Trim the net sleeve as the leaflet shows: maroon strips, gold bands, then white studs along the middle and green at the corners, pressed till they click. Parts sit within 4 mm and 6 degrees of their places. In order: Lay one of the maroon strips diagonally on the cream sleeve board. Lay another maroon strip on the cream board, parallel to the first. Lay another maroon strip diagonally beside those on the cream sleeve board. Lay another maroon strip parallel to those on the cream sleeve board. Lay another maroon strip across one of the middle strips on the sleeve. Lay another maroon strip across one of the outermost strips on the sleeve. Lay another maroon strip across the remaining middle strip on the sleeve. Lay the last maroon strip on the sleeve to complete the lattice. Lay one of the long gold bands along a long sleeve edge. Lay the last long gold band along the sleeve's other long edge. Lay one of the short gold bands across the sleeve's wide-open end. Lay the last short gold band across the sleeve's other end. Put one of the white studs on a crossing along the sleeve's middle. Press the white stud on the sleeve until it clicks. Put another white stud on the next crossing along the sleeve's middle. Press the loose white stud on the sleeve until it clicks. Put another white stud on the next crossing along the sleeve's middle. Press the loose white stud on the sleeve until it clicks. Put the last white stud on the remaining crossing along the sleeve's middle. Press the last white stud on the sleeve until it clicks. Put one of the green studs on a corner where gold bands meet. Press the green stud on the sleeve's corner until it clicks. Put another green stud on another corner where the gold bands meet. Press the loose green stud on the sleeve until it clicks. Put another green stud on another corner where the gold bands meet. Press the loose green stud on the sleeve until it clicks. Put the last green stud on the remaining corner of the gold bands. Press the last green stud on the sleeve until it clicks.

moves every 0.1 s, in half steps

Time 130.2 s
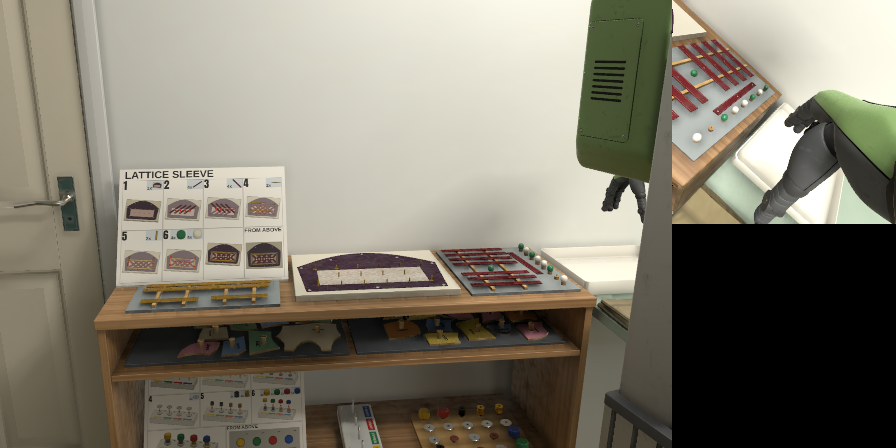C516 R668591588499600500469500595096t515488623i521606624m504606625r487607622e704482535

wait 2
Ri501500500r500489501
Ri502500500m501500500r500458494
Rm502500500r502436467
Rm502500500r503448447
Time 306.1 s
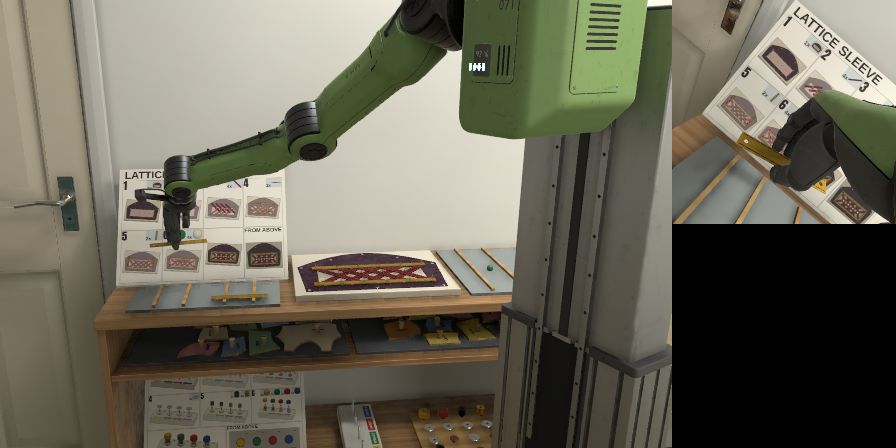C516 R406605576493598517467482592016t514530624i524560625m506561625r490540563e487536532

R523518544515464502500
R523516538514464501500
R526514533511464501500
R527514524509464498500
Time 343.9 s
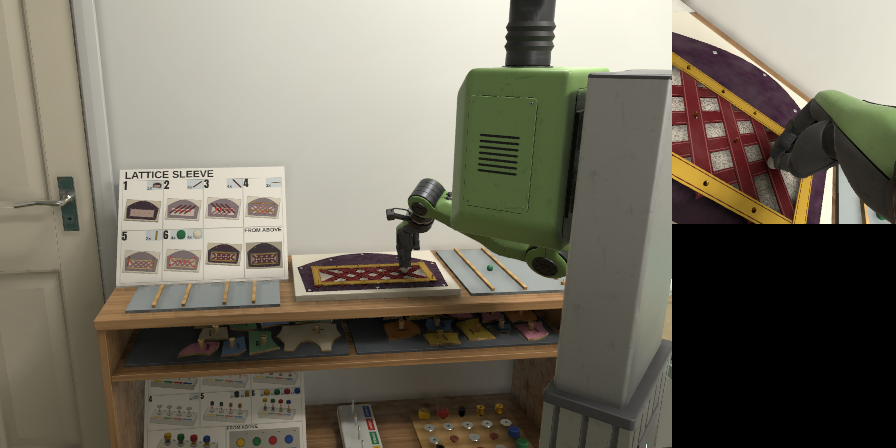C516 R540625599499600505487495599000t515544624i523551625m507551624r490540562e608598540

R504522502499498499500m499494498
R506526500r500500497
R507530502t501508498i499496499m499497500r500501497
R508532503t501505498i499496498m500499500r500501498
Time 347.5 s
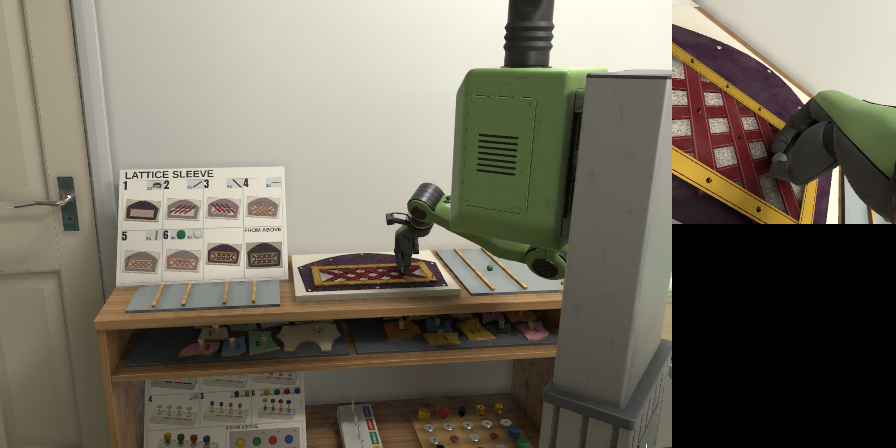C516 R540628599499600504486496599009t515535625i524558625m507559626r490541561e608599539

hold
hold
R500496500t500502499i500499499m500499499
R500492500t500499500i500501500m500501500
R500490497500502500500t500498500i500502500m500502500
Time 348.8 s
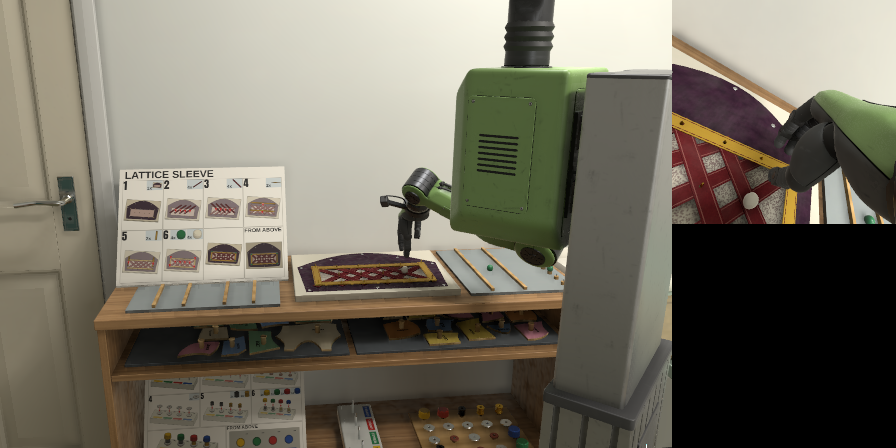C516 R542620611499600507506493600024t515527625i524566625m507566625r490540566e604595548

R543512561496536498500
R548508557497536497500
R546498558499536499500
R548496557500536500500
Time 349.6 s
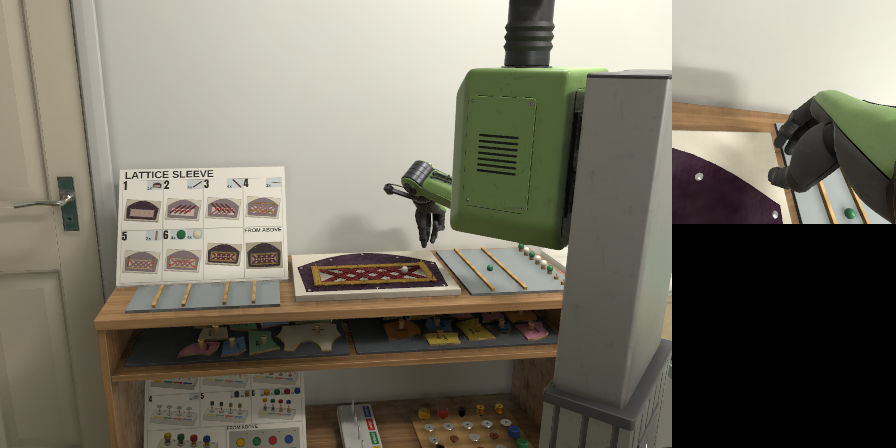C516 R559621633502600503551496586024t515527625i524566625m507566625r490540566e600587559

hold
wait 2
R500498500500500500500
hold
B500500496
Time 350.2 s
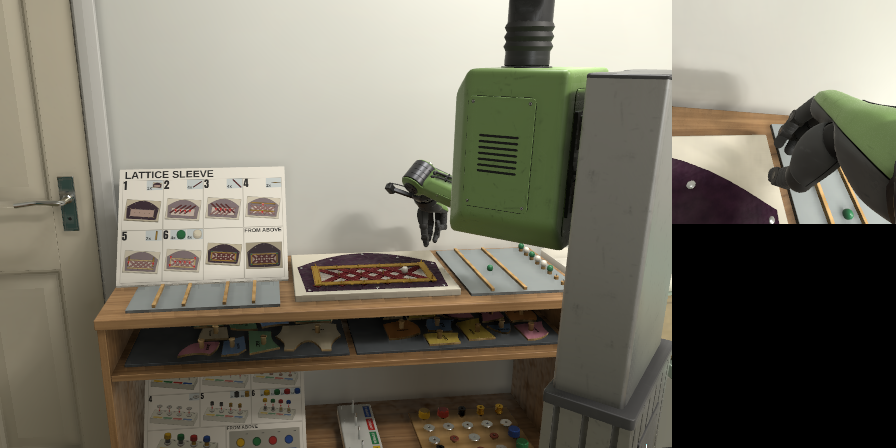C516 R560621634502600503552496585024t515527625i524566625m507566625r490540566e600586560

B500500485
B500500468
R503500497 B500500451
R504500499 B500500439
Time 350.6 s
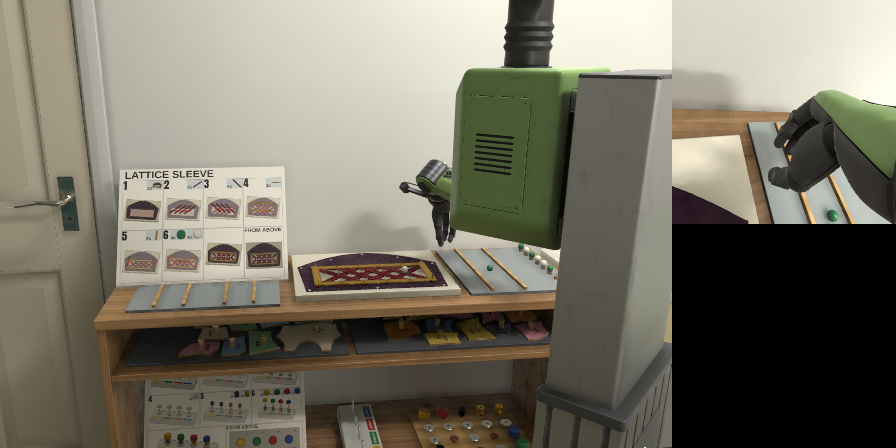C516 R574621634503600503558496581024t515527625i524566625m507566625r490540566e609586557

B500500431
R500500500 B500500428
R500500500500502500500 B500500429
B500500435
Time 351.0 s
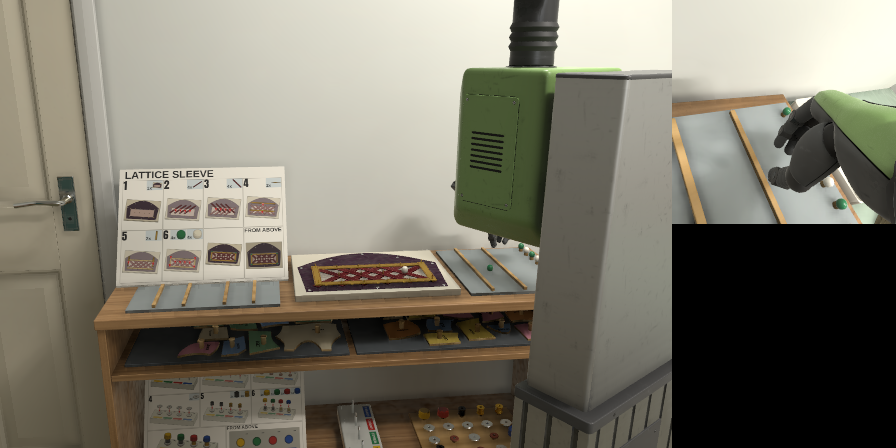C516 R610621630503600503574496567024t515527625i524566625m507566625r490540566e628586548

B500500444
B500500457
R497500500 B500500472
R497500500500498500500
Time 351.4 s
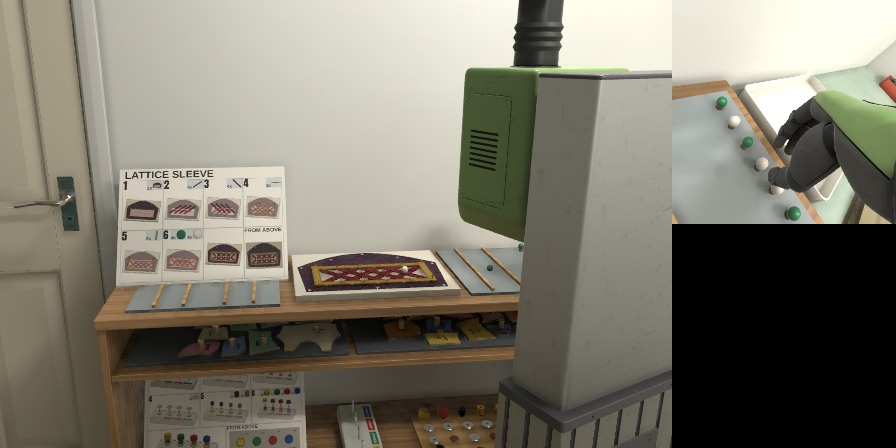C516 R633621624503600502582496556024t515527625i524566625m507566625r490540566e640586540

R496498501
R497498500
hold
hold
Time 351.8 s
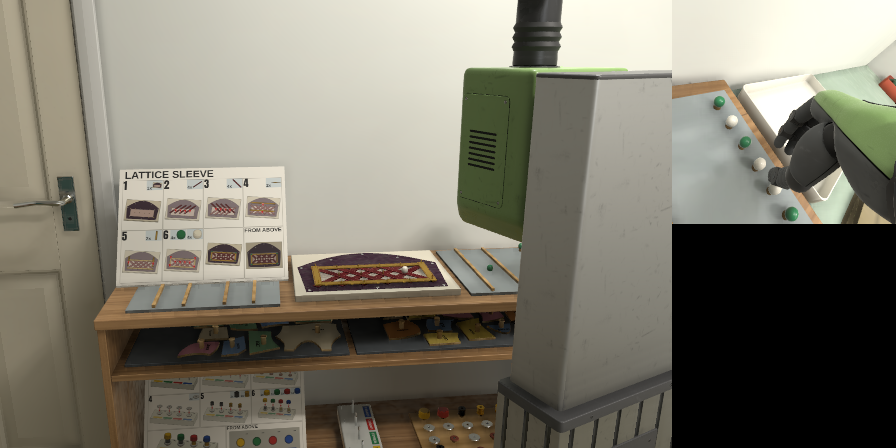C516 R633621624504600502582496557024t515527625i524566625m507566625r490540566e640586540

R500500500
R495508507500494500500
R492514512500488500500
R494520511500486500500
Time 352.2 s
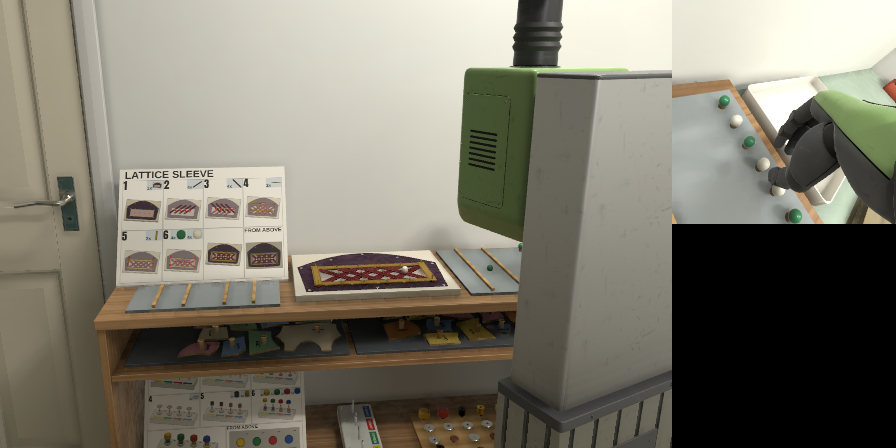C516 R632623625503600502580496560024t515527625i524566625m507566625r490540566e639587540

R497524508500488500500
R498528504500490500500
R499528501501490501500
R500524500
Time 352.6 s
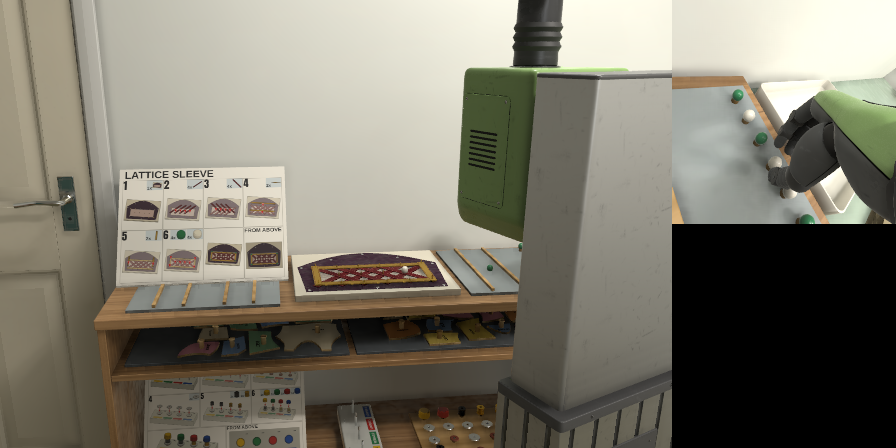C516 R632628626503600503575496566024t515527625i524566625m507566625r490540566e639588538

R500516500500496500500
R500508500
R499504499500498500500
R499502499
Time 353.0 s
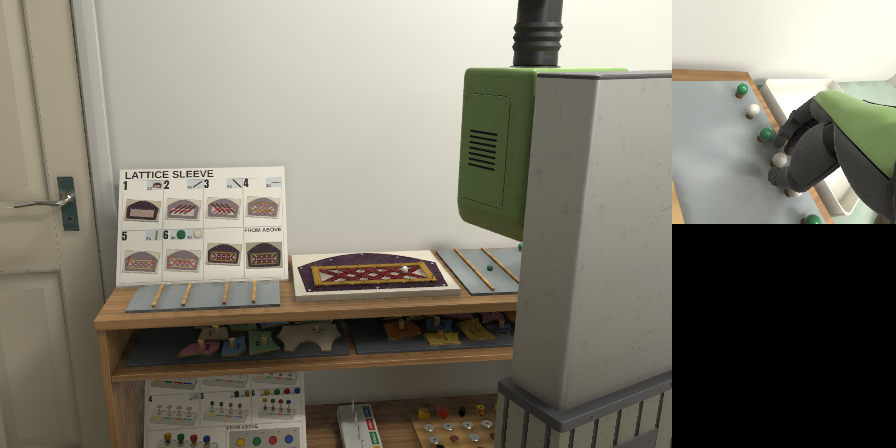C516 R632631626503600503573496568024t515527625i524566625m507566625r490540566e639589538

hold
Rt500505500i500497500m500496500
Rt500506500i500496500m500495500
Ri500496500m500495500
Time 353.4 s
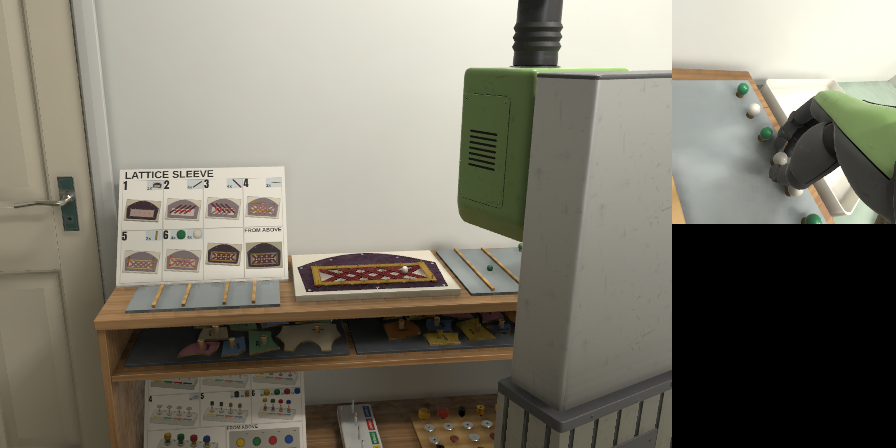C516 R632631626503600503573496568016t515532625i524564625m507562625r490540566e639589538

Rt500505500i500496500m500495500
Rt500505500i500496500m500495500
Ri500495500m500495500
Rt499500499i500495500m500500499
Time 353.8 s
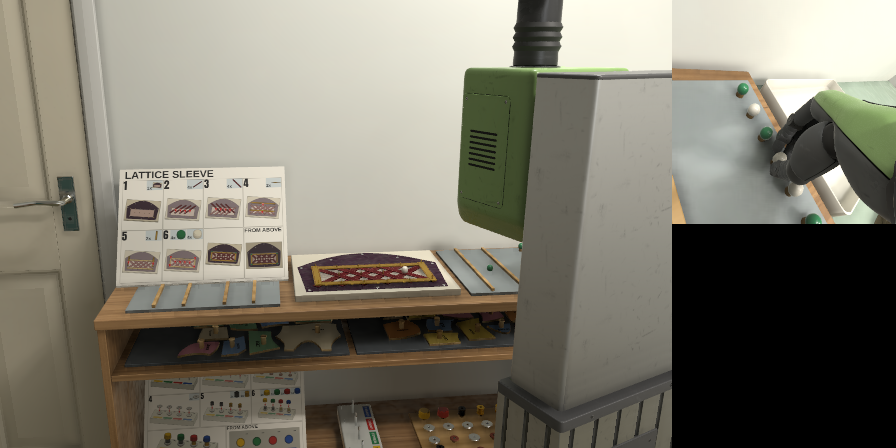C516 R632631626503600503573496568010t516534625i524559625m507559626r490540566e639589538

Ri500495500
Rt500504499i499500500m499497499
Rt501508498i499500499m499495499r500500498
R500500500r500500497
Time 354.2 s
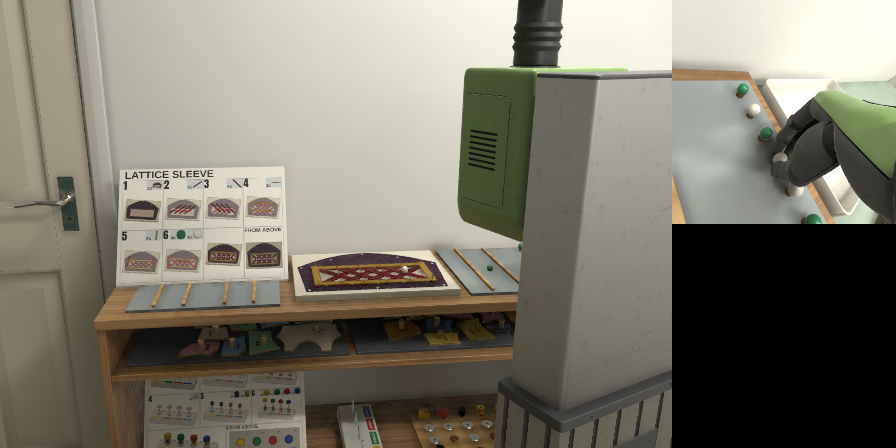C516 R632631626503600503573496568009t515535624i524558625m506559626r490540565e639589538

Rt501507499i500498499
Rt500506499r500500497
Rr500501498
Rr500501498
hold
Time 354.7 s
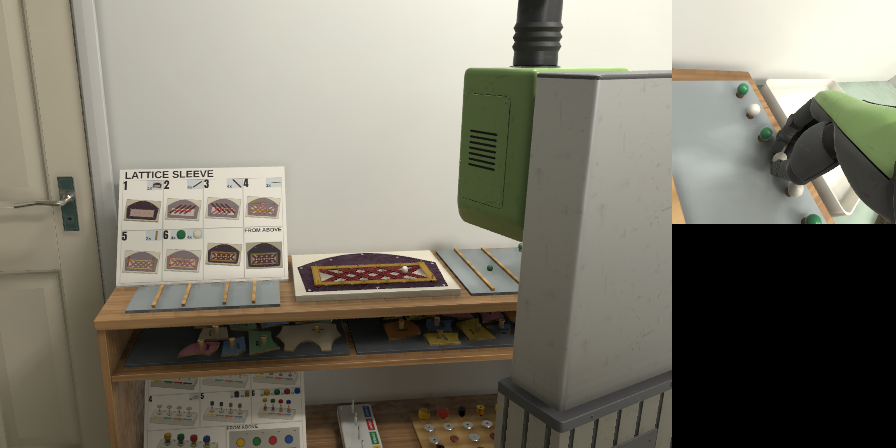C516 R632631626503600503573496568008t516535625i524558625m506559626r490541561e639589538

R500496500
R500492500
R500484500501500499500
R497478500501502499500
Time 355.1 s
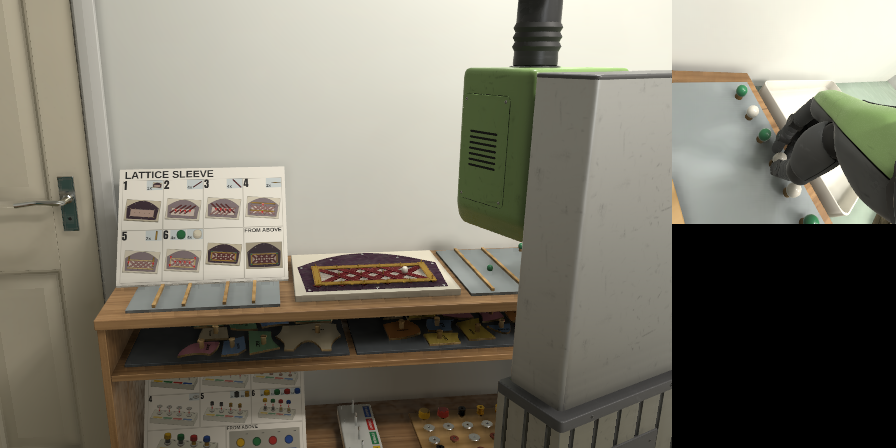C516 R632629626504600503573495568008t516535625i524558625m506559626r490541561e639588538

R493470498
R487466498499498499500
R473476494499490499500
R458492489497482500500
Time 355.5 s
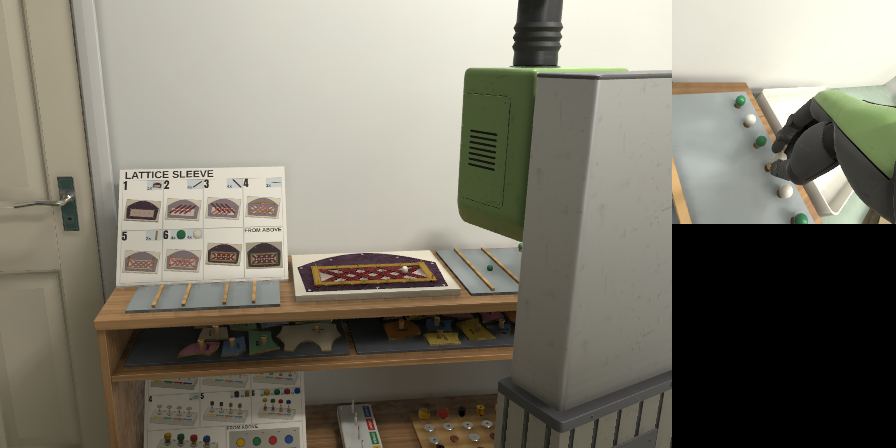C516 R629623626504600503572495570008t516535625i524558625m506559626r490541561e639588539

R437502481499472501500
R419502475499464501500
R413500468497462503500
R413500465497462503500
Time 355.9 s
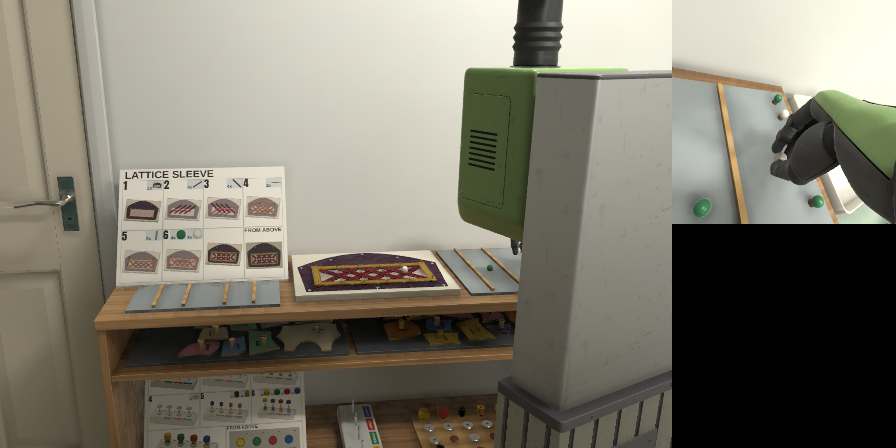C516 R614623620503600503554496584008t516535625i524558625m506559626r490541561e635592534

R415500461499462501500
R418500455499460501500
R419496451500462503500
R421494450501462501500
